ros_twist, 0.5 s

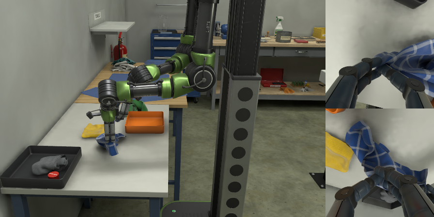R 431 45 139, 33 18 -93, -60 80 -6, 0, tips 0 -3 144, 12 -1 146, -12 4 147. L 442 202 113, 1 0 -100, 24 -97 0, 0, tips 0 6 146, 12 -5 148, -12 -4 147. Base. Camera 221 1305 686, 0 -93 -37, -100 -1 1

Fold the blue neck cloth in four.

right_twist: {linear: {x: 0.003, y: 0.018, z: -0.052}, angular: {x: 0.00, y: 0.00, z: 0.01}}
right_gripper: {position: 0.000}
right_thumb: {thumb_x: 0.000, thumb_y: 0.000, thumb_z: 0.000}
right_index: {index_x: 0.000, index_y: 0.000, index_z: 0.000}
right_middle: {middle_x: 0.000, middle_y: 0.000, middle_z: 0.000}
left_twist: {linear: {x: 0.008, y: 0.013, z: -0.073}, angular: {x: 0.01, y: 0.01, z: -0.07}}
left_gripper: {position: 0.000}
left_thumb: {thumb_x: 0.000, thumb_y: 0.000, thumb_z: 0.000}
left_index: {index_x: 0.000, index_y: 0.000, index_z: 0.000}
left_middle: {middle_x: 0.000, middle_y: 0.000, middle_z: 0.000}
cmd_vel: {linear: {x: 0.000, y: 0.000}, angular: {z: 0.000}}
